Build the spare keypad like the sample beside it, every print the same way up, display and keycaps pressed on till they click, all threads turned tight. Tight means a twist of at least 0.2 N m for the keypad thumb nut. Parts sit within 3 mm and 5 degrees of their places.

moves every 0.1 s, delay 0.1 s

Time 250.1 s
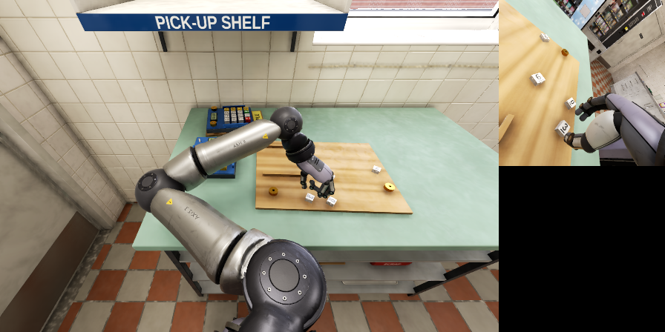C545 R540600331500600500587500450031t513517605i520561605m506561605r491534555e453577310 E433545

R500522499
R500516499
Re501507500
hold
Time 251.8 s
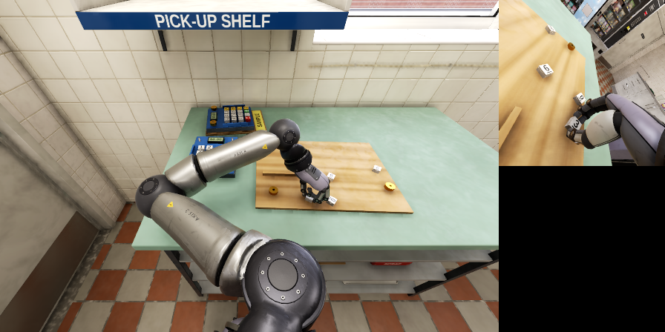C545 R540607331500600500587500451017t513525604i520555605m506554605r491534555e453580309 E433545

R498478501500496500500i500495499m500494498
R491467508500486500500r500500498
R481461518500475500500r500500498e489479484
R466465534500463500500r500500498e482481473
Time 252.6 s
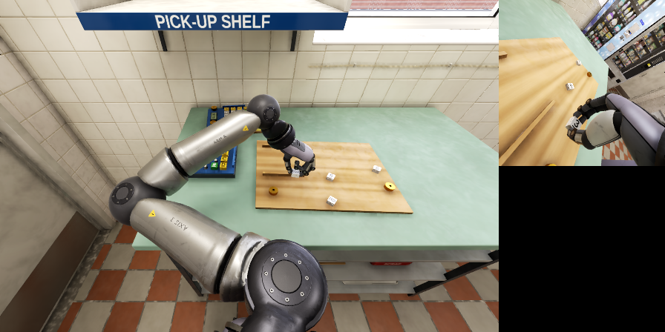C545 R527594344500600500600500495016t513525604i520554605m506553605r491534549e447572300 E433545

R435498562501450500500r500501499e493486481
R435499556501450501500e495484484
R436499549501449501500e496483485
R437499540501449501500e498480487
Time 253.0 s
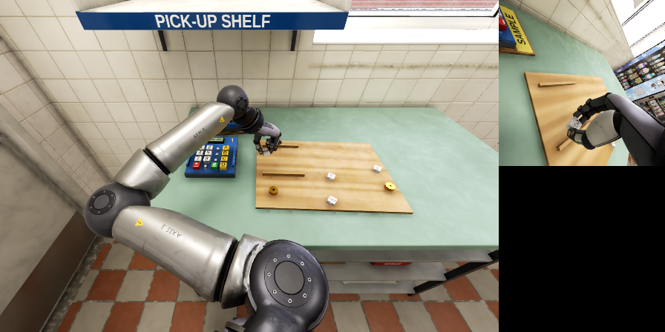C545 R507593364501600499589500546016t513525604i520554605m505553605r491535548e444568293 E433545

R438499532501449500500e499479487
R440500525501450500500e500478488
R441502519501451500500e502477490
R447505514501454501500e502482493
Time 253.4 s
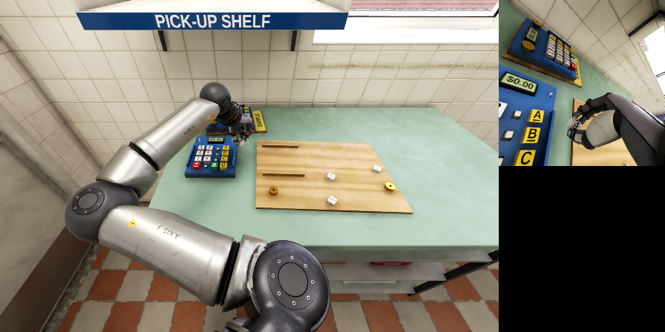C545 R486593376501600499546500589016t513525604i520554605m505553605r491535548e444560288 E433545

R454509509500459501500
R467514504500470500500
R480517500500481500500
R491514497
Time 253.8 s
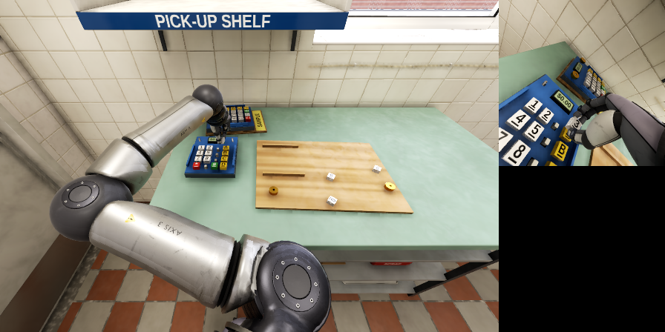C545 R472596379500600500506500600016t513525604i520554605m505553605r491535548e444557287 E433545

R497509497
hold
hold
hold
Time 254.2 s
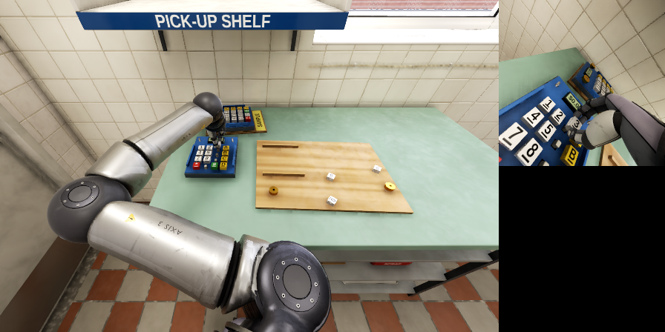C545 R470599379500600500501500600016t513525604i520554605m505553605r491535548e444557287 E433545

R500499499
hold
R500501499500498500500
R500503498501496500500
R500505498
R500505498
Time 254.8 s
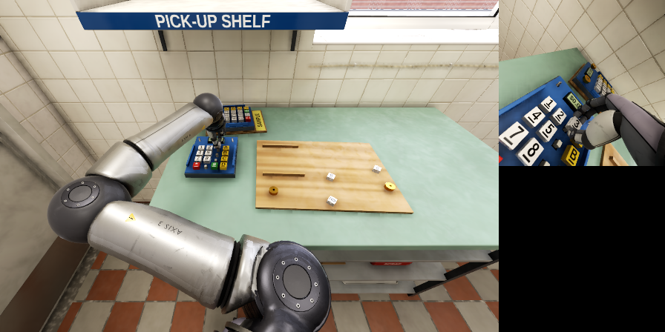C545 R470600379500600500499500600016t513525604i520554605m505553605r491535548e444557287 E433545

R500506499500499500500t501510498i499495498r500501499
R500507499
hold
hold
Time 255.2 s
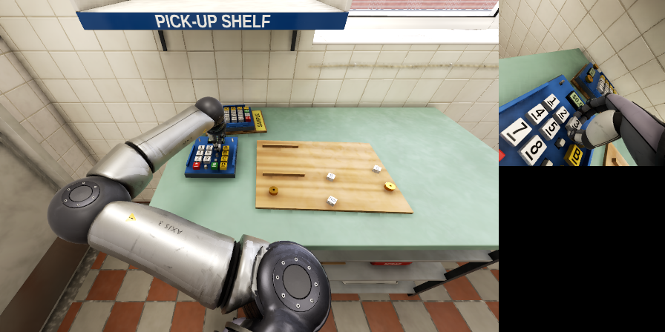C545 R470602379500600500498500600016t513525604i520554605m505553605r491536547e444557287 E433545

hold
hold
R500500499t501508498i499497500m500496499
Rt500503500i500499500m500499500
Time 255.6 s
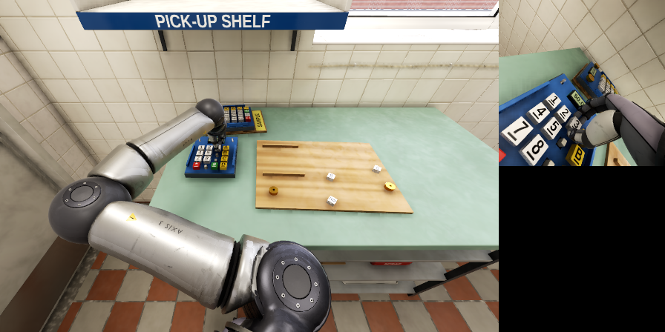C545 R470603379500600500498500600016t513525605i520554605m505553605r491536547e444558287 E433545

Rt500499500i500501500m500501500
R500499499t500498500i500502500m500502500
R500498499t500497500i500503500m500503500
R500497499t500496500i500504500m500504500
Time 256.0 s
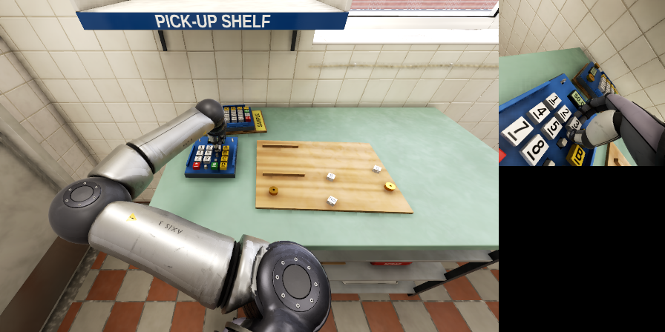C545 R470603379500600500498500600019t513523605i520555605m505555606r491536547e444558287 E433545

R500494499t500495500i500504500m500506500r500499504
R500491499i500503500r500498505
R500488499i500502500r500498506e501498501
R500486499r500499504e501498501
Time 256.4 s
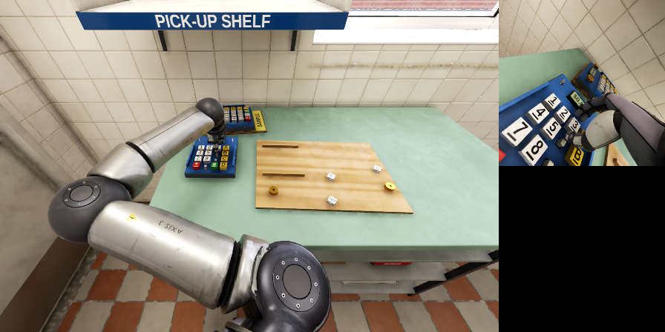C545 R470602379500600500498500600029t512518605i520560605m505560606r491535550e444557287 E433545

R501489499r500499503
Rr500500502
hold
hold
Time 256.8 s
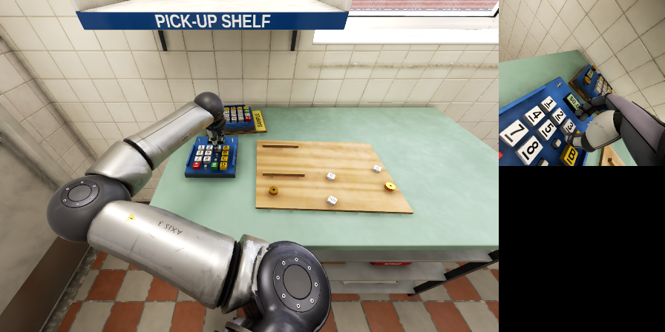C545 R470598379500600500497500600031t512518605i520561605m505561606r491534555e444557287 E433545

hold
R499500489498505500500
R498502481496509500500
R498504481496509500500
R499507487
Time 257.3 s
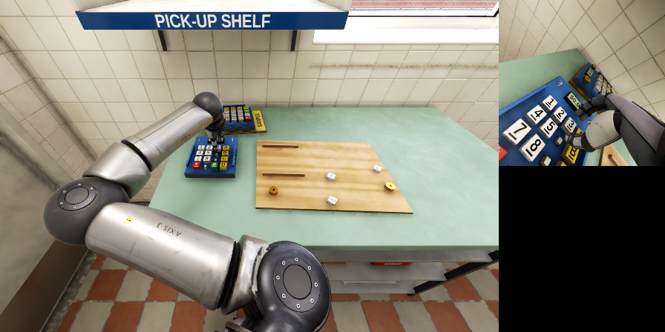C545 R470599376500600498501502600031t512518605i520561605m505561606r491534555e444557285 E433545

R500507494
R500507498
R500503499500497500500
R501502499500494500500
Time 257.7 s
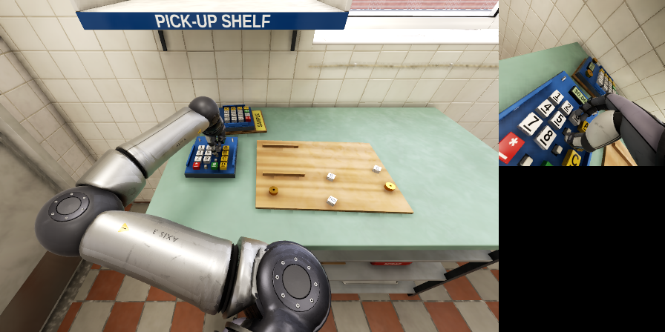C545 R470601374500600496506504600030t512518605i520561605m505561605r491534555e443558283 E433545

R501502499500493500500i500501500
R501503499
R500506498499498500500
R500510499i500501501e499506502
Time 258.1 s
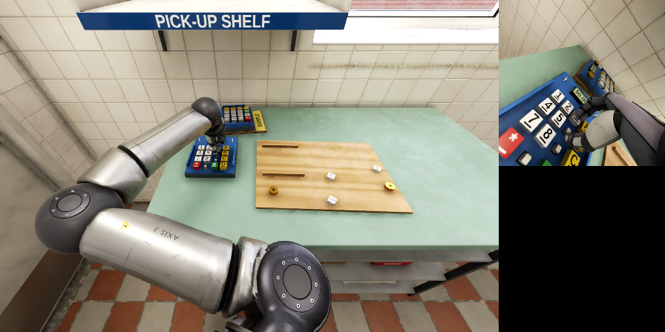C545 R470601374500600497501503600030t512518605i520561605m505561605r491534555e443557284 E433545

R500514499e498508501
R500518499e498510502
R500518499
Rm501502501
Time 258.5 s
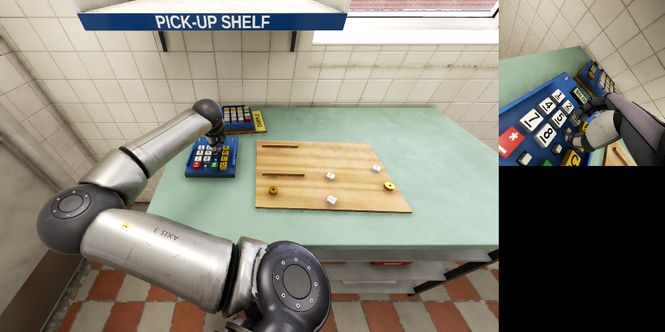C545 R470601375500600499501501600030t512518605i520560605m505560605r491534555e443558285 E433545

R500518499i501502501
hold
hold
R500510499m500503501
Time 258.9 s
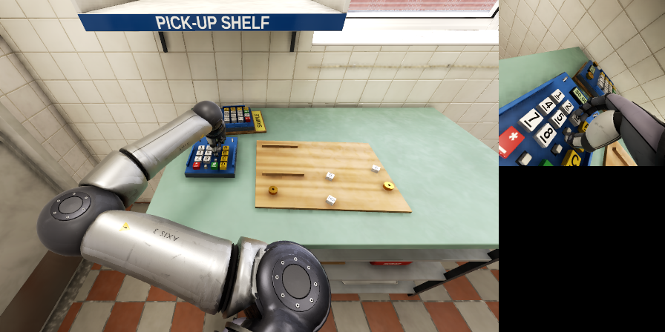C544 R470601375499600500501500600030t512518605i520560605m506560604r491534555e442558285 E433545

R500504499495498499500m500503502
R501503499496491499500i500502501
R502503500497485499500i500502501
R503503500497481500500e506490512
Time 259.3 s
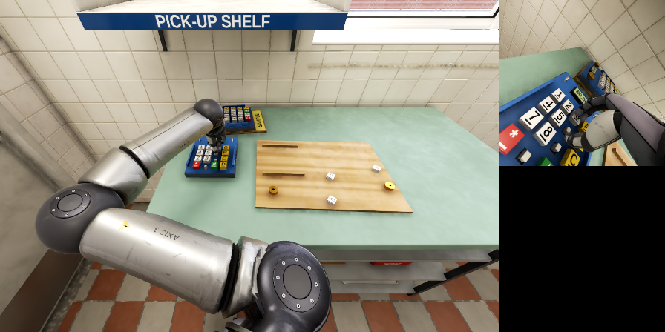C545 R470601374500600498497502600030t512518605i520561605m506560605r491534555e443557284 E433545

R503501500498482500500
R502493500498487500500m500503501
R501485500m500503501
R500484499
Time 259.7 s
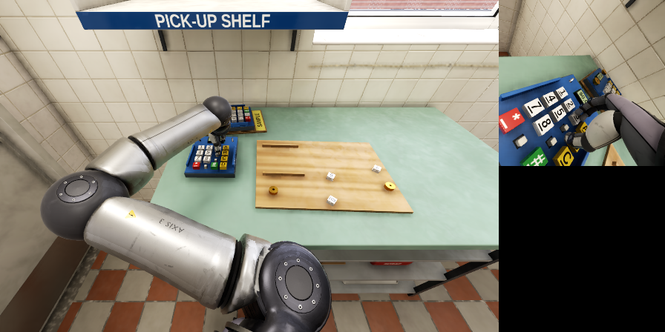C545 R471600374501600496480504598032t512518605i520563606m506562606r491534555e445554287 E433545

Ri500498499m500499499
R500494498m500498499
hold
hold
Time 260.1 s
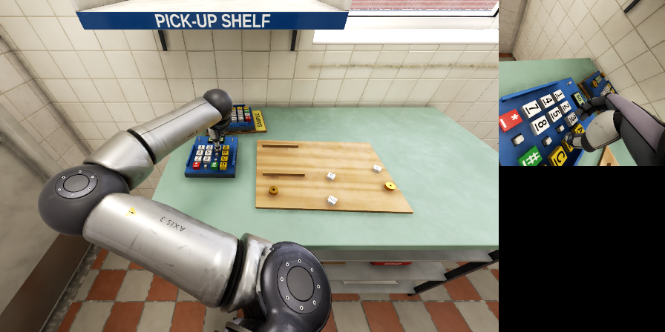C545 R471597374501600496478504597031t512518605i520561605m506562606r491534555e446551287 E433545

hold
R507494497
R515490495500499500500
R531488491501495500500e508487509
R547490487501490500500e514481516
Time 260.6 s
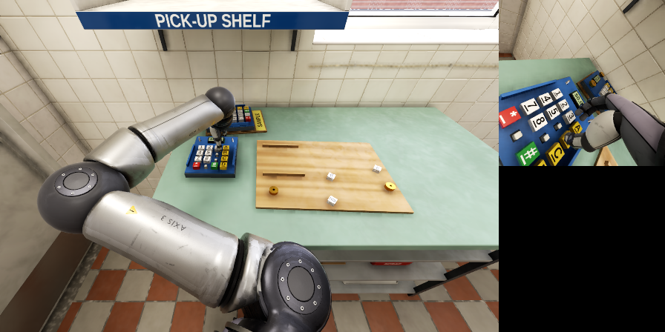C545 R474595373501600496478504597031t512518605i520561605m506562606r491534555e446550287 E433545

R563494482501485500500e522475526
R574497479501481500500e532470535
R580498477501479500500e542468542
R583499476501478500500e551469546
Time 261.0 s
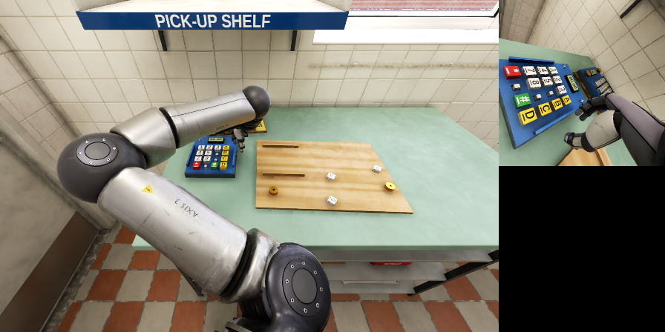C545 R496593368501600497460503592031t512518605i520561605m506562606r491534555e455541297 E433545

R584500475501478500500e559471548
R584500475501478501500e567475547
R584500475501478501500e573481544
R584500476501478501500e578487540
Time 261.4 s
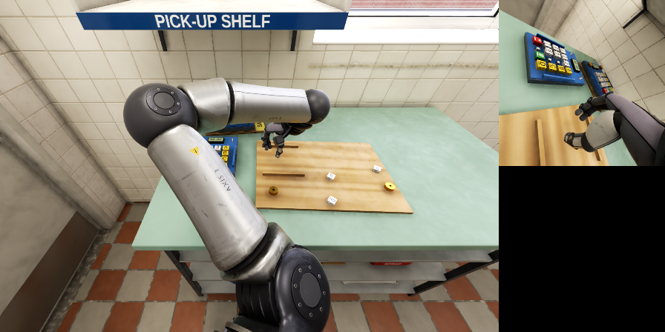C545 R521593361501600499440501580031t512518605i520561605m506562606r491534555e474532311 E433545

R584501475501478500500e581494535
R582502476501479500500e581500530
R575505478501481500500e576506524
R564509481500483500500e567511519
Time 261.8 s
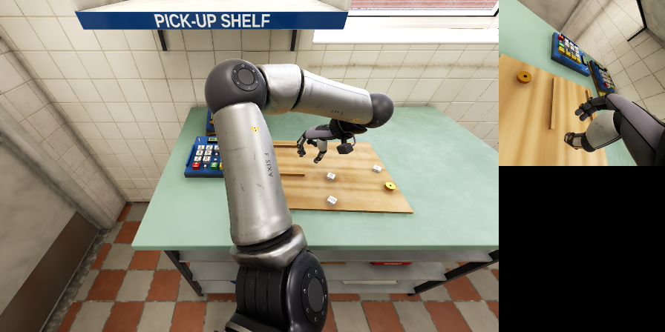C545 R544593355500600500425500566031t512518605i520561605m506562606r491534555e493530320 E433545

R546514486500488500500e549513513
R528517491
R513514495500496499500
hold
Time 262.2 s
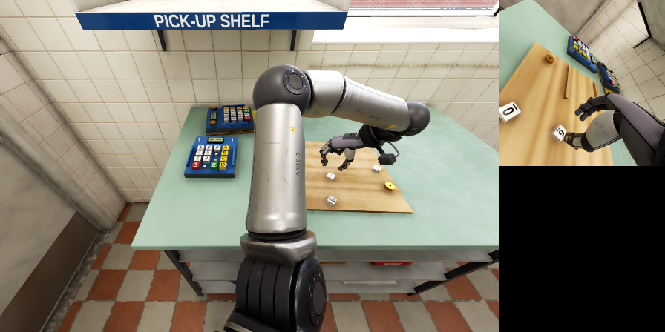C545 R558597351499600500417500556031t512518605i520561605m506562606r491534555e510534325 E433545

hold
R500501499500500500500
hold
hold
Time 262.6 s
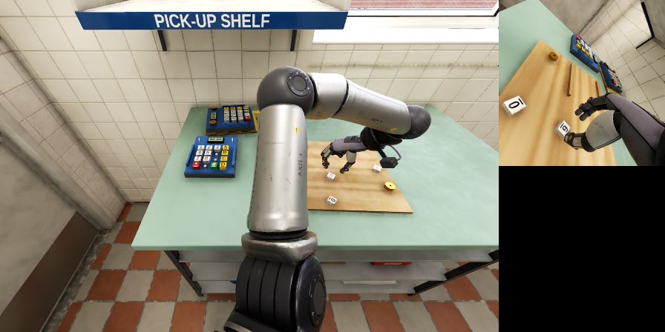C545 R559599351500600500417500555031t512518605i520561605m506562606r491534555e512535325 E433545

R499507499500501500500
R499516499
R499522499
R500522499
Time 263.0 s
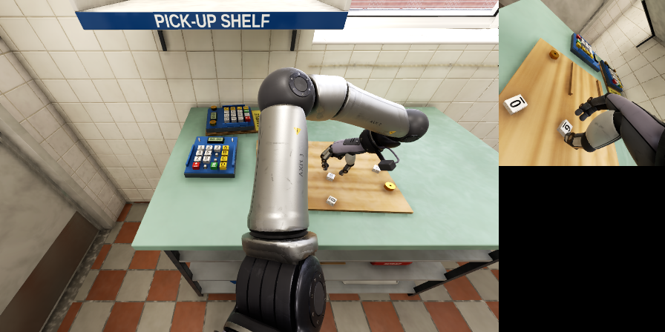C545 R559602350500600500417500556031t512518605i520561605m506562606r491534555e512535326 E433545

R499516499
hold
hold
hold
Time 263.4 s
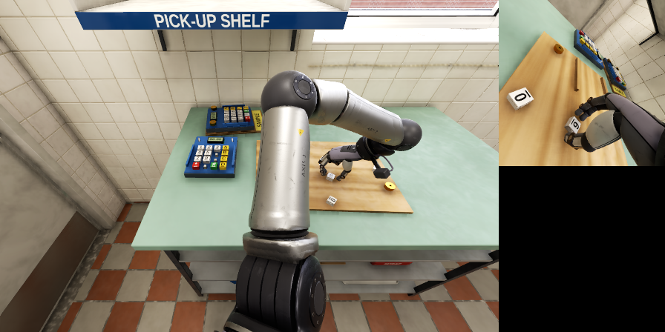C545 R559607350500600500417500556031t512518605i520561605m506562606r491534555e513536326 E433545

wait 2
Rt500506500i500496501m500494500
Ri500496501
Rt500506500i500495500m500494500
Rt500502499m500499499
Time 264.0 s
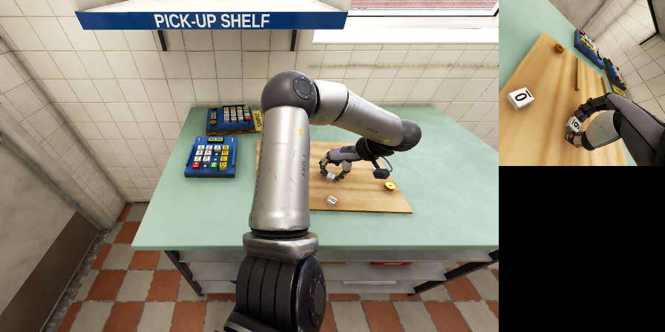C545 R559607350500600500417500556022t513522605i520558606m506556606r491534555e513537326 E433545

Rt500506499i499495499m500497499
Rt501510497i499494498m500495498r500500497
Rt501512497i499493498m499494498
hold
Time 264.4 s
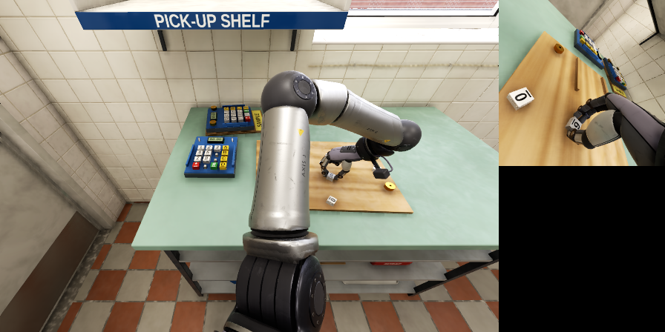C545 R559607350500600500417500556016t513525604i520554605m506554605r491534553e513537326 E433545

R499494500t501510497r500500498
R499483500r500500498
R491471502500498500500r500500498e488492496
R478460504500494500500e477487492
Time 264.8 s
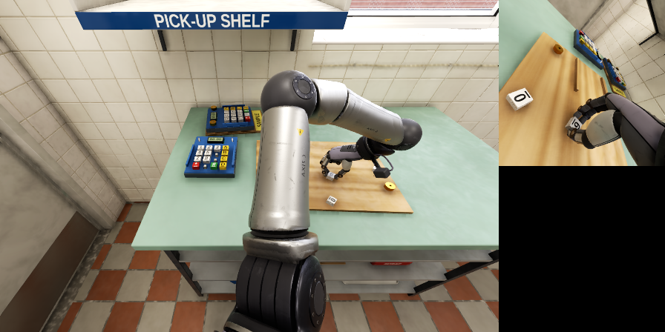C545 R559606350500600500417500556016t513526604i520554605m505554605r491534551e513536326 E433545

R457460509500490500500r500501498e466478483
R436469515500487500500e456474477
R421481518500485500500e449478475
R412491520500484500500r500501498e445487477
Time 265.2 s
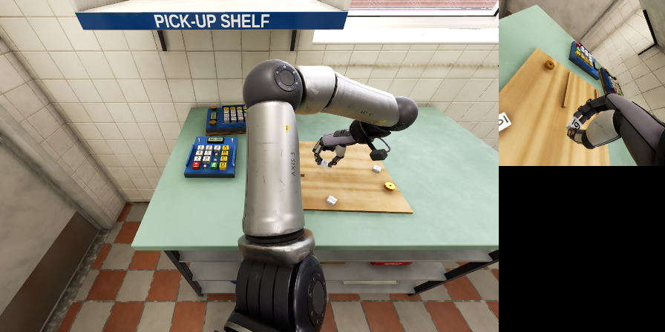C545 R549595353500600500413500549016t513526604i520554605m505554605r491535549e504530322 E433545

R409497521500483500500e445495478
R408499521500483500500e448500479
R408499521500483500500e452503479
R407499521500484500500e457505480
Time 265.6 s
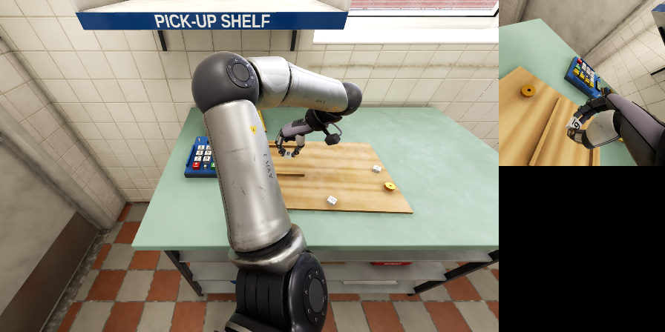C545 R523592359500600500406500533016t513526604i520554605m505554605r491536547e488527315 E433545

R407500521500484501500e462508483
R408500521500484501500e466511486
R412503520500484501500e472513490
R420506518500486501500e477514495
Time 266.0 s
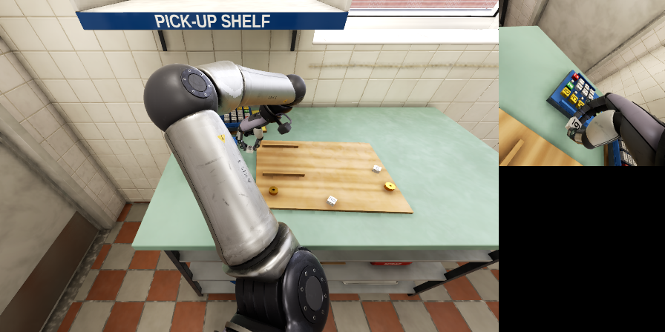C545 R494593366501600500401501516016t513526604i520554605m505554605r491536547e475529309 E433545

R436511514501489501500e483514499
R457516509501493501500e488513502
R476516505501496501500
R489511501t500510497i500495499
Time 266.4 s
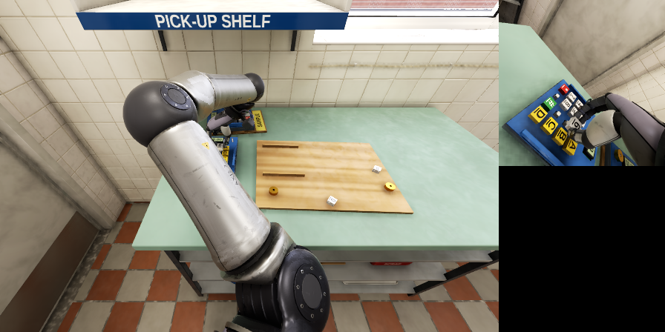C545 R473596371500600500400500503016t513526604i520554605m505554605r491536547e468534307 E433545

R496506500500499500500
hold
R500500499
hold
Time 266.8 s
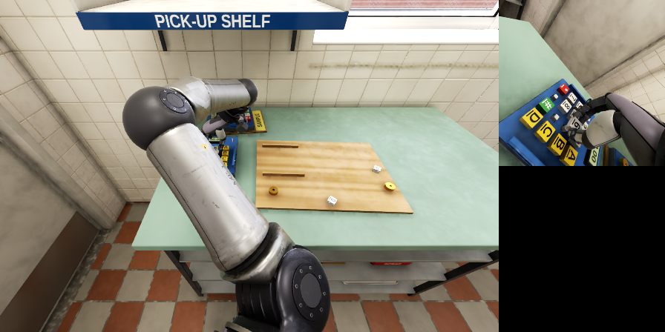C545 R470599371500600500400500501016t512526604i520554605m505554605r491536547e467535308 E433545

hold
R501501498500501500500
R502504498
R502506498
R501507498500501500500
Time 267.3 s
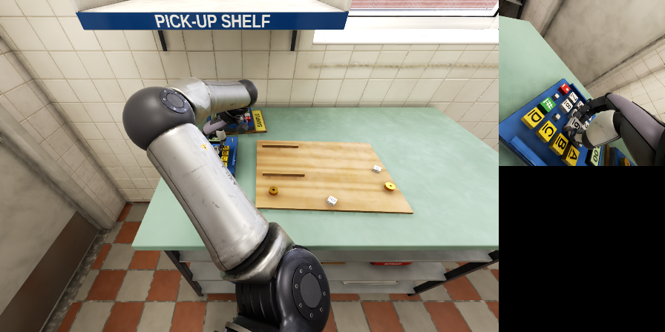C545 R470599371500600500400500502016t512526604i520554605m505554605r491536547e467535308 E433545

R500506499
R500505499
R500503499
hold
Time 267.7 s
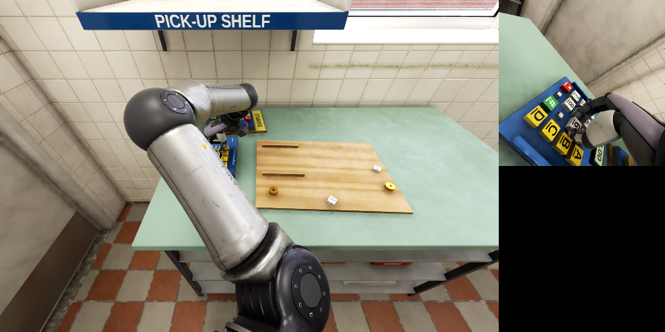C545 R470602371500600500400500503016t512526604i520554605m505554605r491536547e467536309 E433545

hold
R500501499t500505499i499497499m500497499
Rt501500500i500501500m500499500
Rt500498500i500502500m500501500
Rt500497500i500503500m500503500
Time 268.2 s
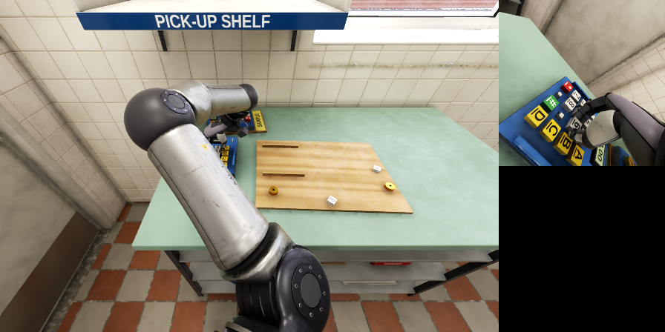C545 R470602371500600500400500503016t512525604i520554605m505554605r491536547e467536309 E433545

R500500499t500495500i500505500m500505500
R500499499t500492500i500507500m500507500r500499502
R500496499t501491501i500508501m500508501r500499504
R500493499t501489501i500509501m501507501r500499504
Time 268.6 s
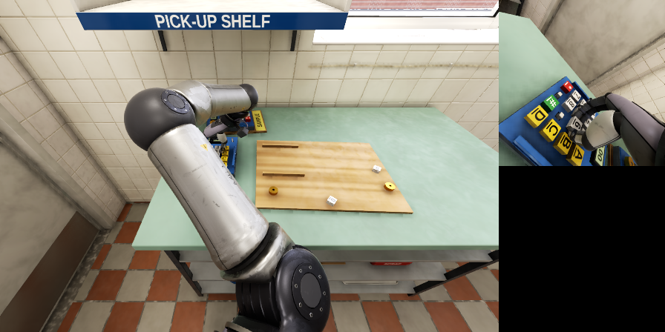C545 R470602371500600500400500503019t512525603i520556604m505557604r491536547e467536309 E433545

R500490499t501489501i501509501m501506501r500499505
R500489499t500497501i500503501m500500501r500499504
R500491499t500501500i500498500m500498500r500499504
Rt500503500m500497500
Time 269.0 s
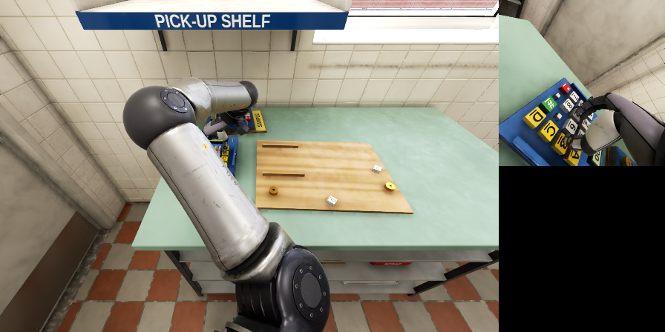C545 R470599371500600500400500503037t513515605i520564606m505564605r491534554e468535308 E433545

hold
Ri500499500
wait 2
R510500500501495498500
R518502501501491496500e505506510
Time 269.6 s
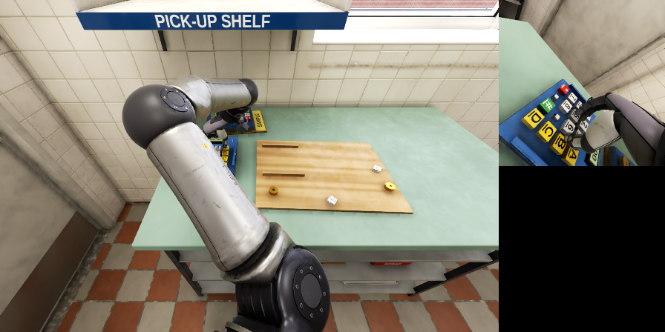C545 R470598371500600500400500503032t513517604i520561605m505561605r491533556e468535308 E433545

R518504502
R512507501500494497500
R505507500
R501506499500499499500
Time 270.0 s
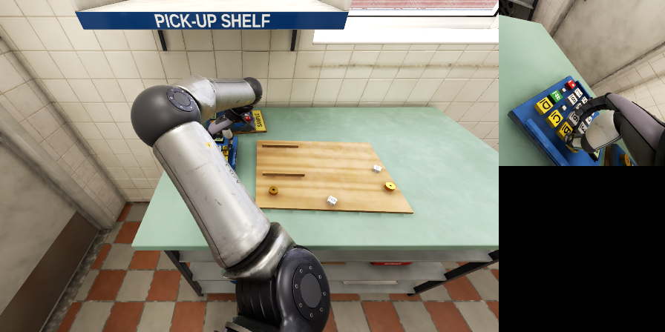C545 R475599372504600500400504495032t513517604i520561605m505561605r491533556e469536310 E433545

R500503498500503500500
R500502498500506500500
R500503498500506500500
hold
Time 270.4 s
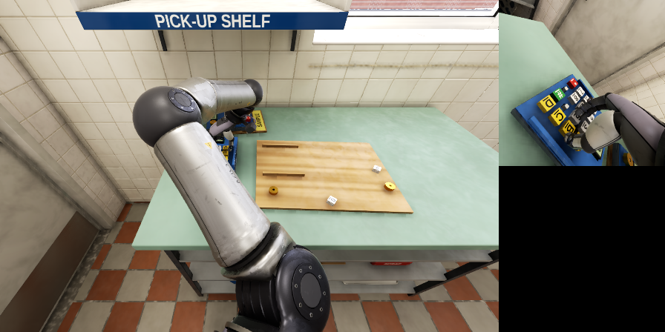C545 R475601372504600500400504496031t513517604i520561605m505561605r491533556e469536311 E433545

R500506499
R500510499
R500514499
R501518500m500501501
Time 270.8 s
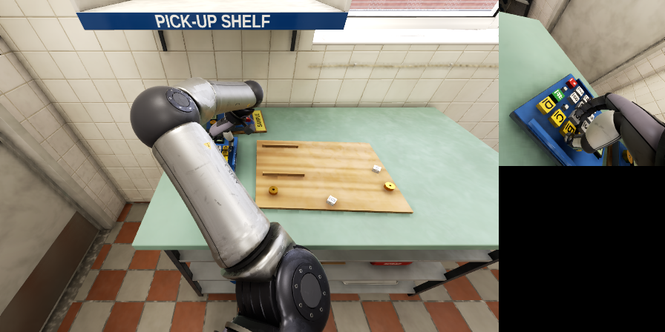C545 R475601372503600501400503500030t513517604i520560605m505560604r491533556e469536311 E433545

R501518500
Ri501502501m500503502
hold
Ri501504502
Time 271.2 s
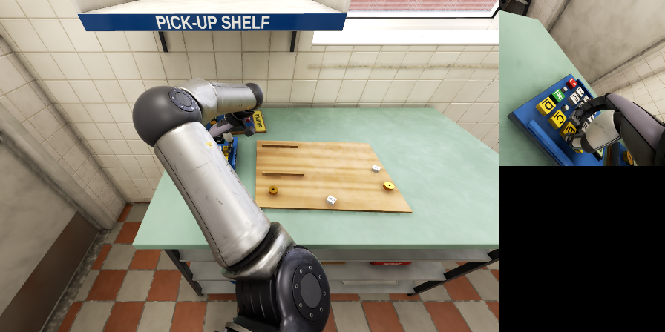C544 R474602373501600501400501500029t513517604i519559604m505559604r491533556e469536312 E433545

Rm501505503
hold
R502516500i502505502m501506503
R502510500
R502504500498502496500i502506502m501506503e495503498
R502502499498508497500m501507503e492502494
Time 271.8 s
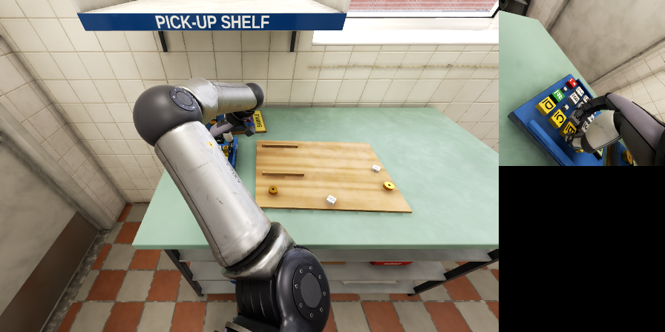C545 R475601373501600501400501500030t513517604i520560605m505560604r491533556e469536312 E433545

R500503497499515497500
R499503496499518498500
R499501495500517498500i501504501m500504502
R499494496499512498500
